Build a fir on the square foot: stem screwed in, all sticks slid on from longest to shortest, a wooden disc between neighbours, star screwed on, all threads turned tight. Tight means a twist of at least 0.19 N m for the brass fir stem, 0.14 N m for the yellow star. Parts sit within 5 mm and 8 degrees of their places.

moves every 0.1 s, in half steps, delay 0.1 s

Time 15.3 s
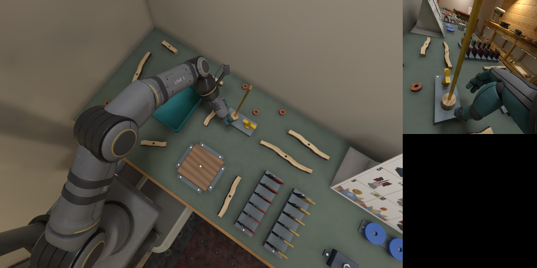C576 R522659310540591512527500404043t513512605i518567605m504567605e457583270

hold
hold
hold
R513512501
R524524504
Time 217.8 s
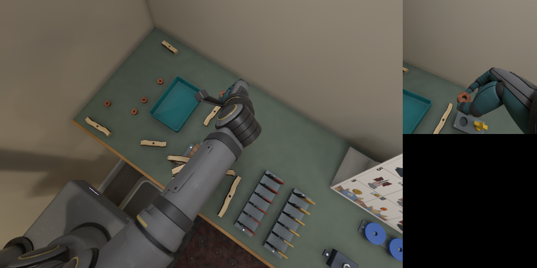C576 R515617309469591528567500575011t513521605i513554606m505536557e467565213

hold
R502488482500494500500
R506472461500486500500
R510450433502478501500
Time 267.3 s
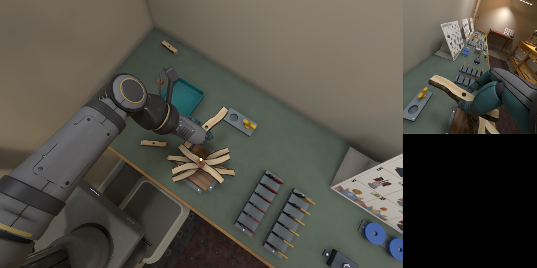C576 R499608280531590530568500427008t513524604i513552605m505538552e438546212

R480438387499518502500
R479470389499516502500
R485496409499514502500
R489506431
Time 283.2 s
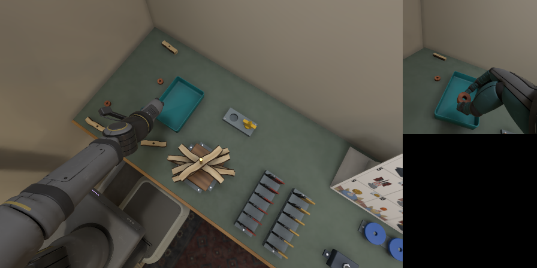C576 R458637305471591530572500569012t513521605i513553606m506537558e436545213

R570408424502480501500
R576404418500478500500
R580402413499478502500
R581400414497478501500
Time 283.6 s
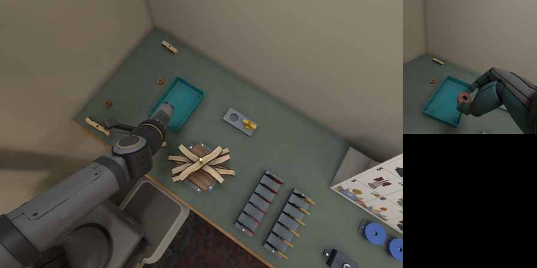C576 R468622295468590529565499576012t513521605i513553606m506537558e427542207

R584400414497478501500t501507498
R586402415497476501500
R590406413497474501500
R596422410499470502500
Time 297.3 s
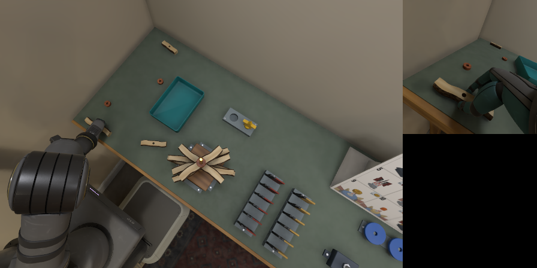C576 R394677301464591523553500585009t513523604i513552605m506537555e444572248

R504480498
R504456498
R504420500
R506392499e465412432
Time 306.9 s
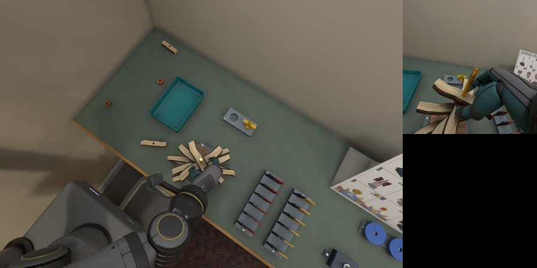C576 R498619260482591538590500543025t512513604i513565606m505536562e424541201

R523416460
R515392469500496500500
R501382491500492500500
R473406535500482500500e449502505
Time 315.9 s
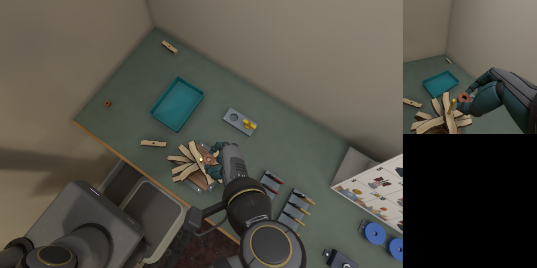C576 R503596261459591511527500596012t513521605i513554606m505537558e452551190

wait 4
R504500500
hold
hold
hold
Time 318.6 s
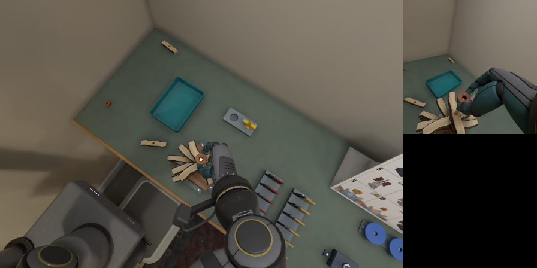C576 R498600262459591511526500597012t513521605i513554606m505537558e449550190

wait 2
R504508500
R504514500
R504518500
R504520500
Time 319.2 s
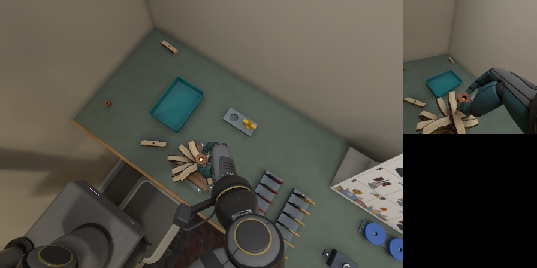C576 R498601262459591511526500597012t513521605i513554606m505537558e450550190

hold
hold
hold
hold
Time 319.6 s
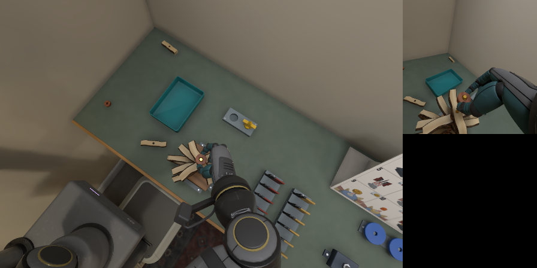C576 R498603262459591511526500597012t513521605i513554606m505537558e450550190

hold
R504514500
R504528500
R504546500
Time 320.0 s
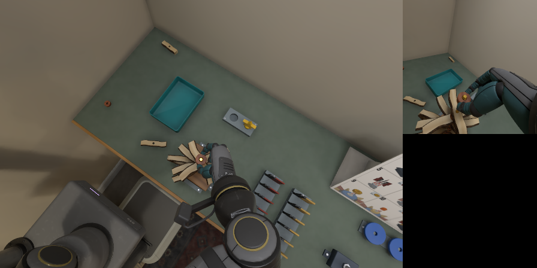C576 R498603262459591511526500597012t513521605i513554606m505537558e450550190

R504558500
R504558500
R504550500
R504536500
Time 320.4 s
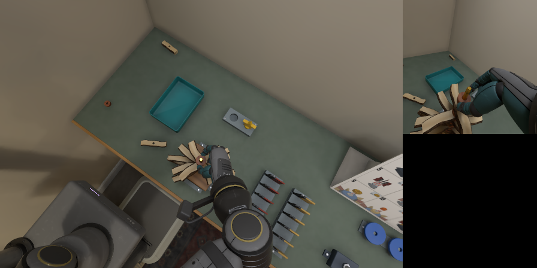C576 R498611262459591511525500597012t513521605i513554606m505537558e452551189

R504524500t500504499i501496499
R504514500t500501500i500499500
Rt500499500i500501500
Rt500499500i500502500
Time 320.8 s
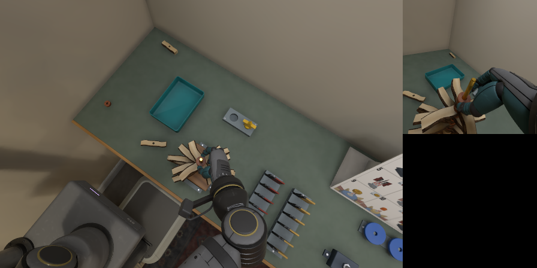C576 R498615262459591511526500597012t513520605i513554606m505537558e453552189

Rt500498500i500502500
Rt500498500i500503500
Rt500495500i500507500m500500501
Rt500494500i500509500m500500502
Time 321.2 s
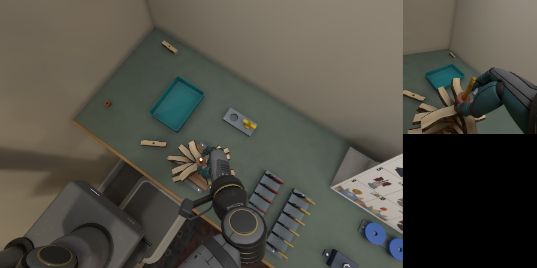C576 R498615262459591511526500597016t513518605i513556606m505537558e454552189

Rt500496500m500499503
Rm500500503
Rm500500503
hold
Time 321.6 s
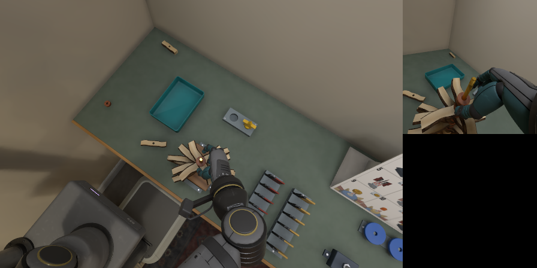C576 R498615262459591511526500597024t513514605i513565606m505536561e453552189

hold
Rt500501500
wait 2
R514488497
R525474495
R544464490
R556462486
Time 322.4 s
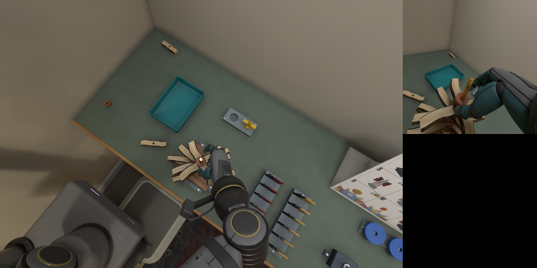C576 R499614262459591511526500597024t513514605i513565606m505536562e454553189

R556470486
R545476489
R530488493
hold
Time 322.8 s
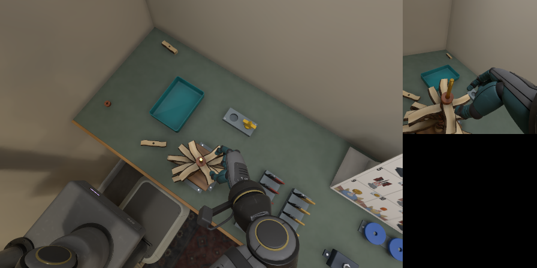C576 R507608260459591511525500597024t513514605i513565606m505536562e458555189

hold
hold
hold
B501501500
B508505500
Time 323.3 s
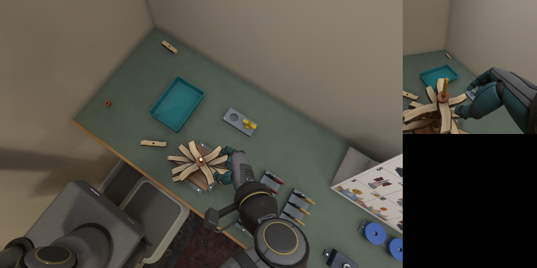C576 R508607260459591511526500597024t513514605i513565606m505536562e459556190

B520512500
B534519500
R505504508 B544525500
B549528499
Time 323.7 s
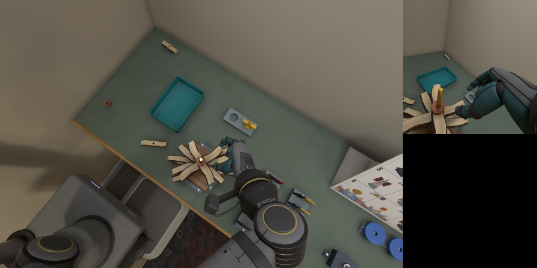C576 R509607268459591511526500597024t513514605i513565606m505536562e459556198

B547527499
B541522500
B530516500
B517510500
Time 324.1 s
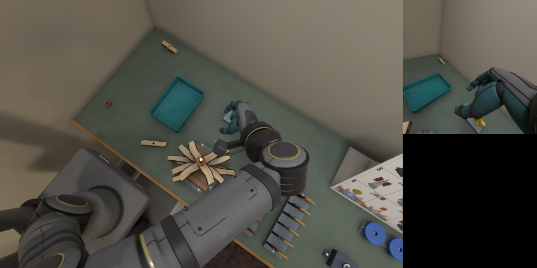C576 R513608289459590511526500597024t513514605i513565606m505536562e460555220

hold
hold
hold
hold
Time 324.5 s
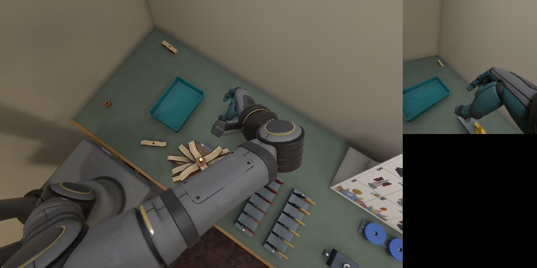C576 R512608295459591511526500597024t513514605i513565606m505536562e460554226

R494504501500492500500
R488510500500484500500
R479518499500472500500
R472524499500462500500
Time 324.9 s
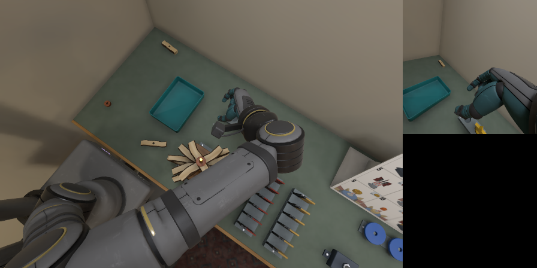C576 R511608295459591510523500597024t513514605i513565606m505536562e460555226

R467530500500454500500
R462532499499450502500
R461534498497446501500
R461534498497446501500
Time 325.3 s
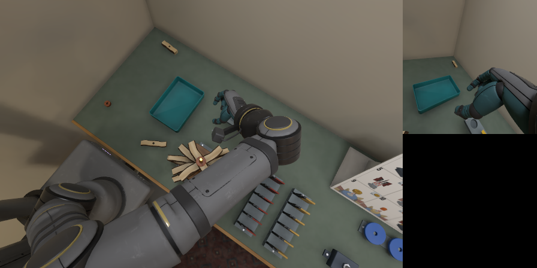C576 R506612294458591501501500600024t513514605i513565606m505536562e464558226

R461534498497446501500
R461534498500446500500
R459534497500446500500
R458534499500446500500
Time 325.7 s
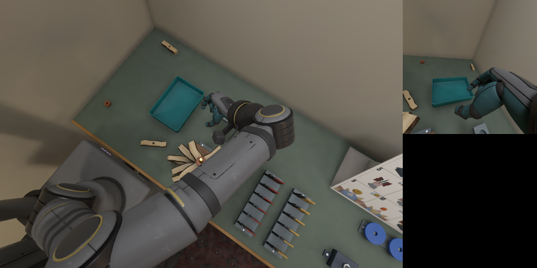C576 R500618293460591488473501596024t513514605i513565606m505536562e468561228

R458534499499446502500
R458534499499446502500
R459534497497446501500
R457534496498446499500
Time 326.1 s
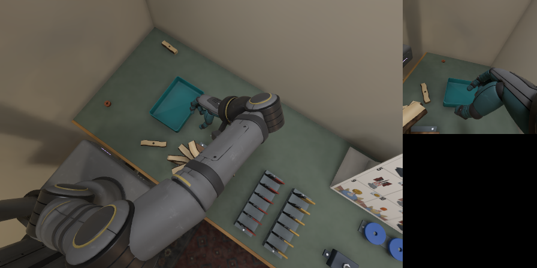C576 R494623293465591477446501584024t513514605i513565606m505536562e471564231

R457534496500444500500
R457534496500446500500
R457534496499446502500
R456534498499446502500
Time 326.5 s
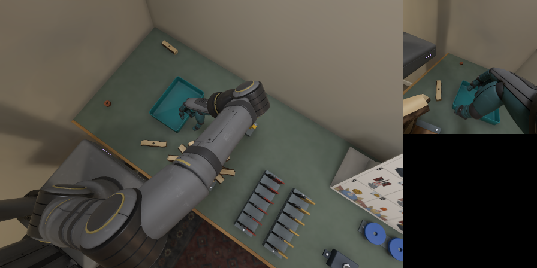C576 R488629292473591467424501565024t513514605i513565606m505536562e473566235

R456534498499446502500
R457534496500446500500
R457534496498446499500
R457534496500446500500e505512525
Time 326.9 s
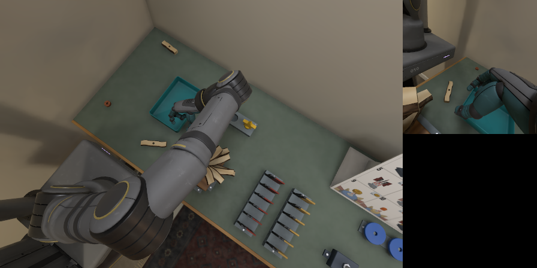C576 R481634291483590460409501541024t513514605i513565606m505536562e474568239

R457534496500446500500e505512525
R457534496500446500500
R457534496500446500500
R457534493500446500500
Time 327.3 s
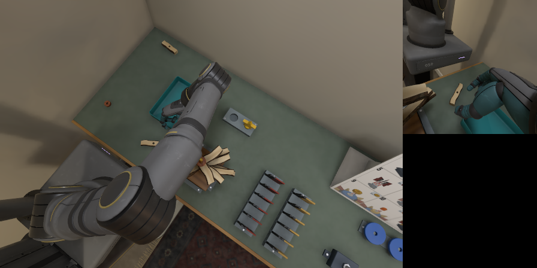C576 R475639290495590457401501513024t513514605i513565606m505536562e474570243

R457534493499446502500
R457534493500446500500
R457534493500446500500
R457534493500444500500
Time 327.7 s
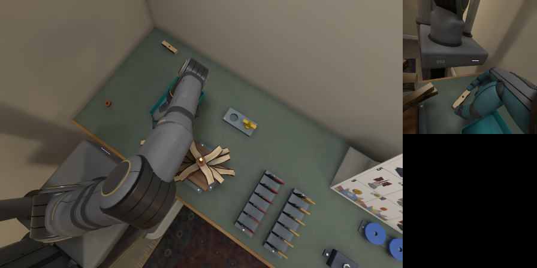C576 R469645289507590457401501484024t513514605i513565606m505536562e474571248

R457534493500444500500
R457534493499446502500
R457534493499446502500
R457534493499446502500
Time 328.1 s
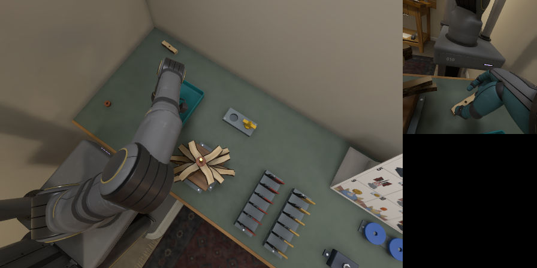C576 R462650288520590461410501456024t513514605i513565606m505536562e473571253

R457534493500446500500
R457534493500446500500
R458534492500446500500e492514535
R458534492500446500500
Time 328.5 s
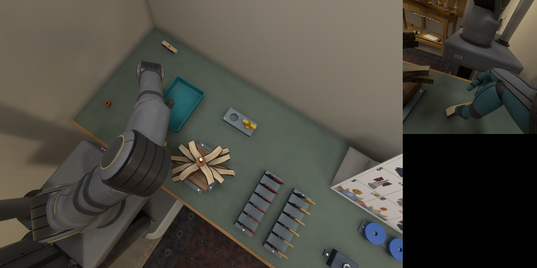C576 R456656288530590468427500432024t513514605i513565606m505536562e471573258

R458534492500446500500
R459532493500446500500
R462530492499450502500
R467528493499456502500
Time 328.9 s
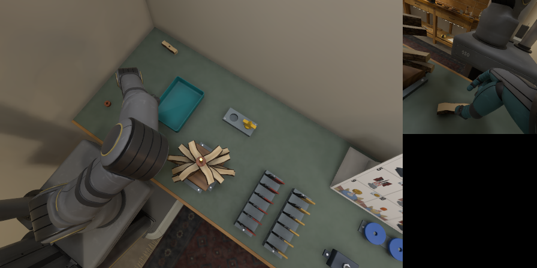C576 R449661287538590478449500414024t513514605i513565606m505536562e470575264

R475522494499466502500
R482514495500476500500
R489508498
hold
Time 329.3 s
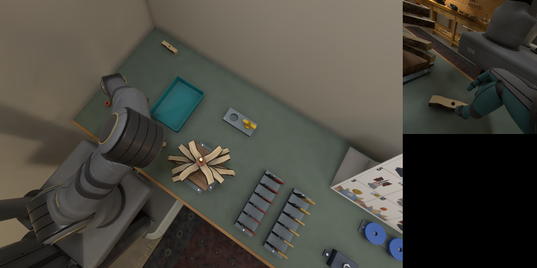C576 R445665286541590485468499405024t513514605i513565606m505536562e467576269

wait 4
R501498498
R498498499
hold
hold
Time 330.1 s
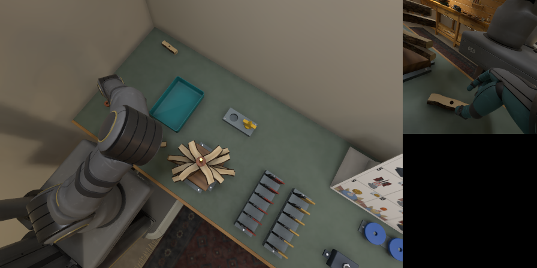C576 R444665286542590486470499404024t513514605i513565606m505536562e467576270

hold
hold
R509516497502496501500
R517536492502494501500
R523552491501492503500
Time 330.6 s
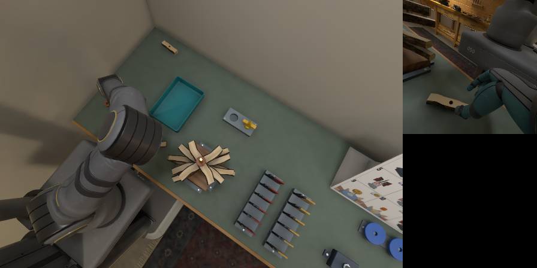C576 R444666286542590487471500404024t513514605i513565606m505536562e467576270

R524558492
R520552494502494501500
R513542494
R508526495500498500500
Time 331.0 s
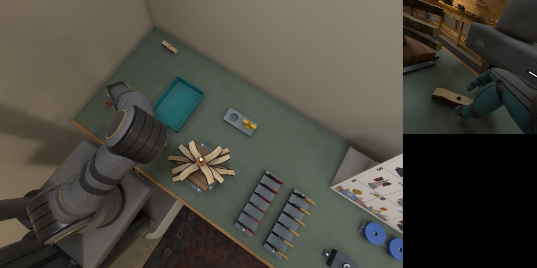C576 R447674285541590488474499403024t513514605i513565606m505536562e468581271

hold
hold
Rt500504500i500496500
R500500500t500506500i500494500
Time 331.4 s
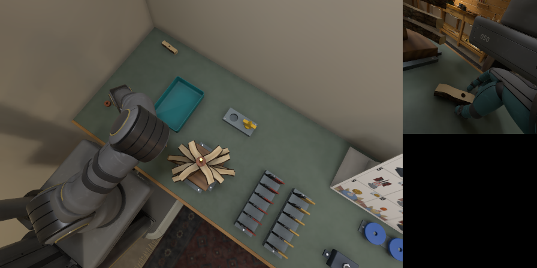C576 R448677284541590489475499403024t513514605i513565606m505536562e469583272

Ri500494500
Rt500506500i500493500
Rt500506500i500493500
Ri500493500
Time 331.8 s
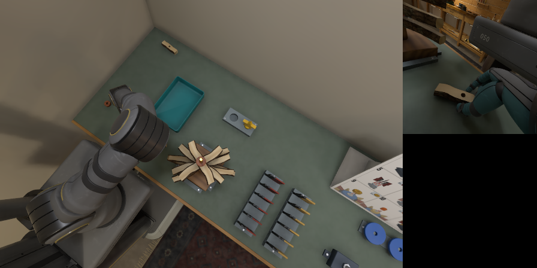C576 R448677284541590489475499403015t513520605i513559606m505536562e469583272

Rt499501499i499497499
Rt500507498i501493498m500500499
Rt500513496i502488496m500500497
Rt501518494i503484494
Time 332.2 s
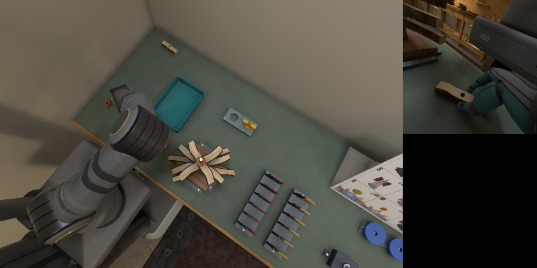C576 R448677284541590489475500403011t513522605i513554606m505536562e469583272

Rt501516495m500500497
Rt501513496i501487496m500500497
Rt501508498i501492498
Rt501506499i501494499m500500497
